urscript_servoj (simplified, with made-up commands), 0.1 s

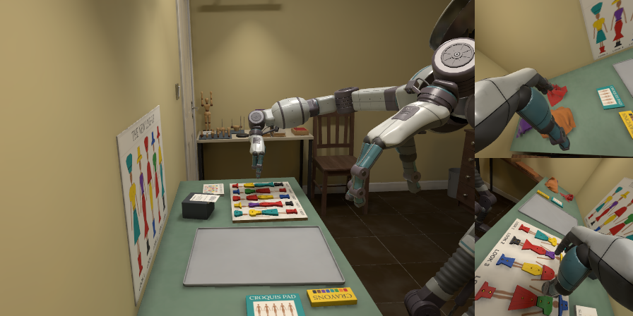R joints 97 72 -83 75 127 -73 -88, 672 -544 139, 0 3 -100, 16 99 3, 52, tips 22 8 153, 21 108 155, 9 55 92. L joints 105 94 -59 141 71 -86 66, 499 416 403, 2 1 -100, -94 -35 -3, 119, tips 22 14 152, 30 -130 154, 6 -130 154. Torso joints 459. Base. Camera 783 1053 645, -1 -96 -26, -100 1 -2
right: servoj([1.6887, 1.2543, -1.4482, 1.3090, 2.2150, -1.2818, -1.5302])
right: rq_move(143)
right: set_thumb([0.022, 0.008, 0.153])
right: set_index([0.021, 0.108, 0.155])
right: set_middle([0.009, 0.055, 0.092])
left: servoj([1.8253, 1.6470, -1.0374, 2.4540, 1.2338, -1.5086, 1.1488])
left: rq_move(0)
left: set_thumb([0.022, 0.014, 0.152])
left: set_index([0.030, -0.130, 0.154])
left: set_middle([0.006, -0.130, 0.154])
set_torso([0.459])
set_base([0.000, 0.000, 0.0000])

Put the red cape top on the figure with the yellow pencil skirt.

right: servoj([1.6767, 1.4070, -1.4298, 1.4577, 2.2144, -1.1669, -1.3674])
right: rq_move(142)
left: servoj([1.8257, 1.6466, -1.0368, 2.4546, 1.2333, -1.5103, 1.1489])
set_base([0.000, 0.000, 0.0003])
